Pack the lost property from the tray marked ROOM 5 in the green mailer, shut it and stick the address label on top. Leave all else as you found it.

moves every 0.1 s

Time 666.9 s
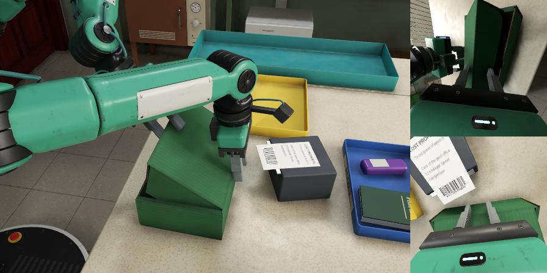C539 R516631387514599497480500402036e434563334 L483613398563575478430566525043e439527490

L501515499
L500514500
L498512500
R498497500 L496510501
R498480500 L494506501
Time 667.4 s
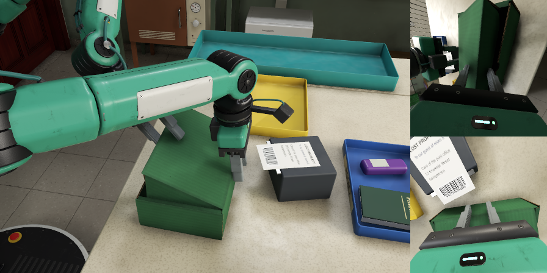C539 R516631386514599497480500402036e434563334 L483620398563574477430567525044e442531488

R494463499500500500500 L492502502
R478464498e491473486
R460477498
R452486497
R453491497 L497498499
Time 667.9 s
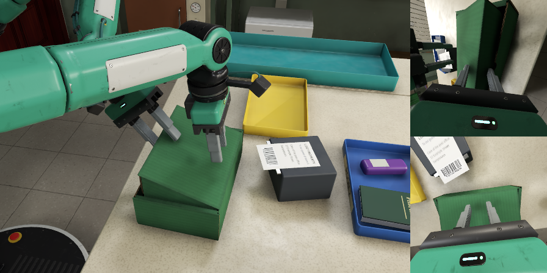C539 R503617386514599497480500402036e428550324 L481620399563574478430567525044e442531489

R465501499 L491491502
R478511500 L485482507
R487515501 L486478517e485486520
R492514501 L489477526e481487529
R495515501 L493477534e480494540
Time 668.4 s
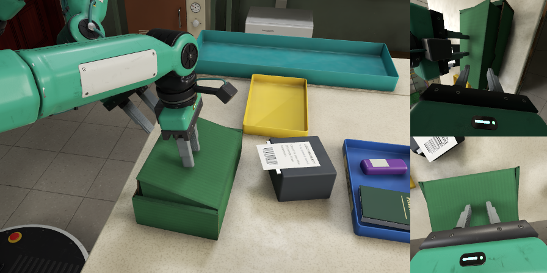C539 R492621386514599498480500402036e426548318 L475612405563574477430567525042e436525497

R496515500 L496478538e483509551
R497513500 L497479540e481513553
R498511500 L497482538
R499508500 L498487523
R499505500 L499495508
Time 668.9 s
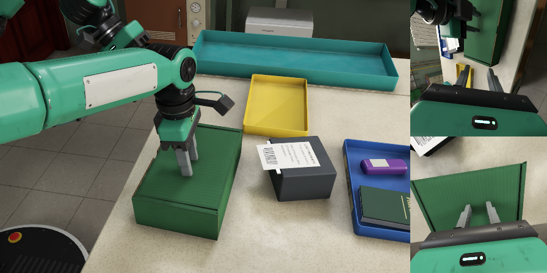C539 R491626386514599497480500402036e427550317 L474603423563574477430567525042e425529521

hold
hold
L499499499
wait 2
R499503500
hold
L500500499
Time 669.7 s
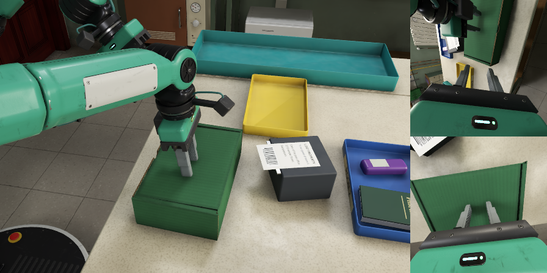C539 R491627386514599497480500402036e427550317 L474602423563575477430567525042e425529521

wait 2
L499499499
hold
R498492498500500500492 L508500493500497499490
R497473494 L523501481500493497500
R495463482500500501500 L534501472500489496500e525495454
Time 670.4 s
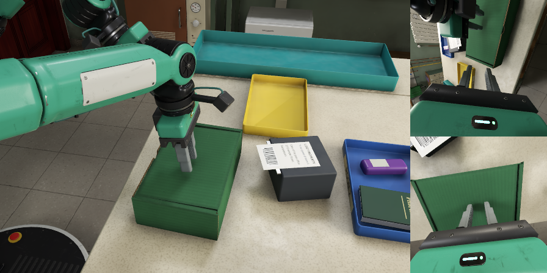C539 R491622386514599497480500402028e426548316 L479603420565573480430568522032e429528515

R489471465501501503500 L536501468499488496500e525496450
R484483454501502505500 L536501469499488496500e523500451
R483489450501502505500 L536501470499489496500e521503451
R483490450501501505500 L537501471499489496500
R483489451501501505500 L537501471499488496500
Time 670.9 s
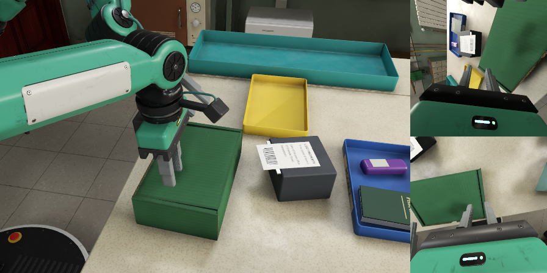C539 R484612363507600499478500403028e416544298 L499604405572569495431573506032e440528489

R483490451501501505500 L536503471499488495500
R484490451501501504500e477500470 L536506473500488495500e515515451
R487492462500501504500 L534515480500491497500e514520459
R493495481 L530528491e514525474
L521529500499499499500
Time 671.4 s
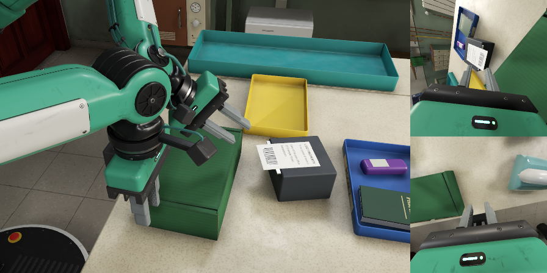C539 R477609342500600500476500403028e406544284 L516609393576565507435576495032e448536468

L510515503
hold
hold
hold
hold
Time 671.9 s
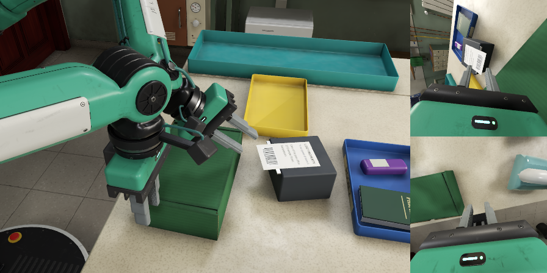C539 R477608342500600500476500403028e406544284 L520615393576564507436577494032e449539467

L500500502
R500500503 L500500503
hold
hold
L499499501
hold
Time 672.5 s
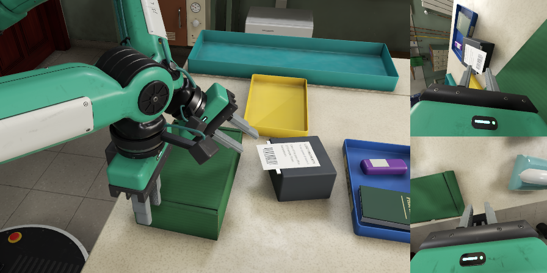C539 R478609343500600500476500403028e406544285 L521615394576564507436577494032e449539467

L500501501500500500496
L506514504e509520504
L512528507e514533506
L516528508e512530503
L518515505
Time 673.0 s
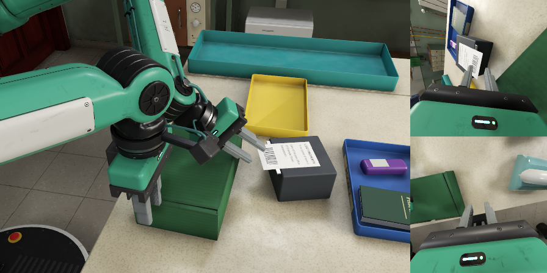C539 R478609343500600500476500403028e406544285 L525624396576565507436576494028e453548469

L516504503
L515500502
L510499501
hold
hold
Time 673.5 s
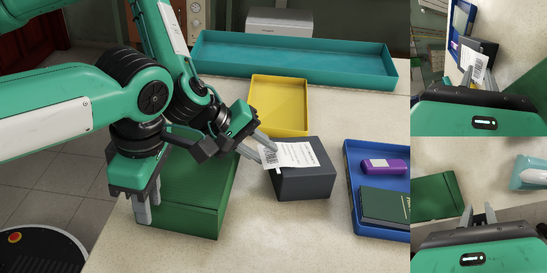C539 R478609343500600500476500403028e406544285 L532626397576564507436576494028e454552469

hold
hold
hold
L498498500
L497498500
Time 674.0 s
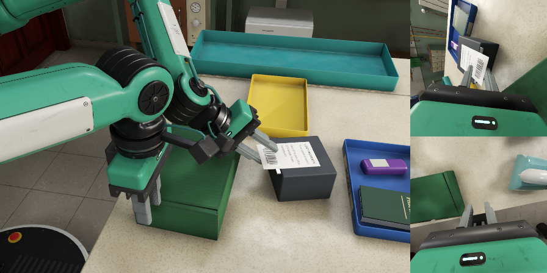C539 R478609343500600500476500403028e406544285 L532626396576564507436577494028e454552469

hold
hold
hold
L500497501500500500472
L501495501
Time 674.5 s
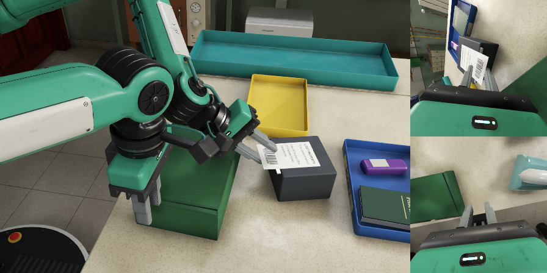C539 R478609343500600500476500403028e406544285 L531625396576565507436576494028e454551469

L501495501
L503496501
L493497500
L486489500
L477479499e494483504
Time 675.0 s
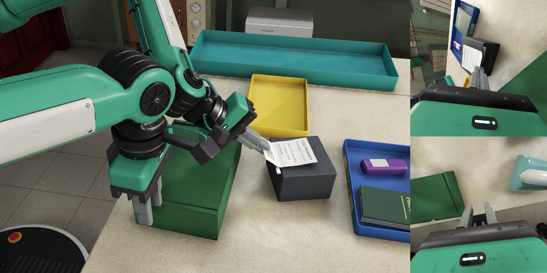C539 R478609343499600500476500403028e406544285 L529620396576564507436577494000e453549470

L470474499e492479504
L466473498e491479505
L465473498e491481505
L463475498e490481504
L459477498e489480503
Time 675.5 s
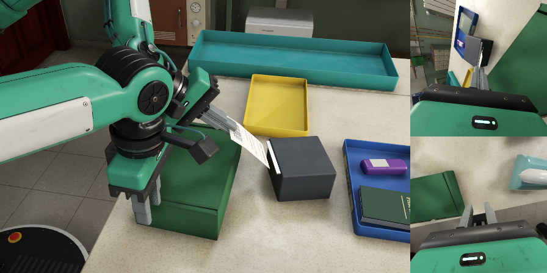C539 R478609343500600500476500403028e406544285 L513608395576564507436577494000e448537473

L455479498500500500500e489481502
L454483499500501499500e490483502
L465491499500506495500
L478497499499512491500
L485503500499514489500
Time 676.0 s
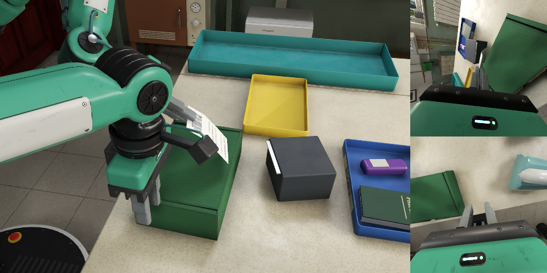C539 R478609342500600500476500403028e406544285 L493602393582557497443582501000e443529476

L485504501499515488500
L484505500499515488500
L485505500499514489500e503506512
L490503500499509493500e502504506
hold
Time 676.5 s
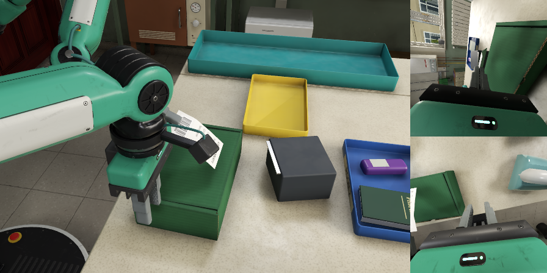C539 R478609343500600500476500403028e406544285 L487604393588542478459591510000e443531482

hold
hold
hold
R509501518 L494519502
R519502536 L489538504
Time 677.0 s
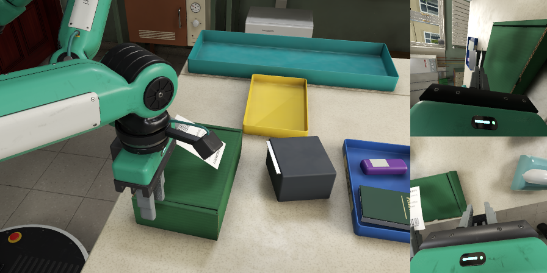C539 R480609347500600500476500403028e408544287 L485609393588542478459591510000e445533481

R525504545 L490540505e515524488
R526503544 L492529503e510517490
R524503543 L492521501e508514492
R522502542 L493517501e507513495
R523503543 L496510501
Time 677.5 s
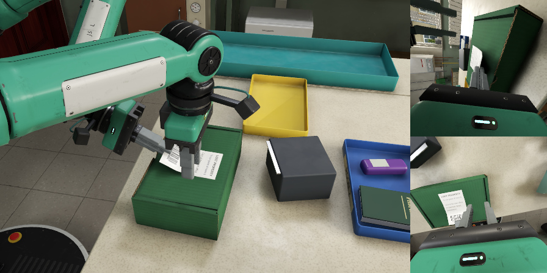C539 R493611368499600500476499403028e422547309 L482622394588542478459591510000e450542476

R524504543
R523506542
R519511539
R508525526
R498536513
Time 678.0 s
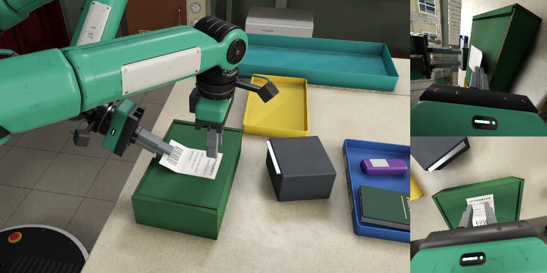C539 R503620389499600499476499403028e431554330 L482624395588542478459591510000e450543476

R495533503
R497522499
R499511499
hold
R499507499500500500500
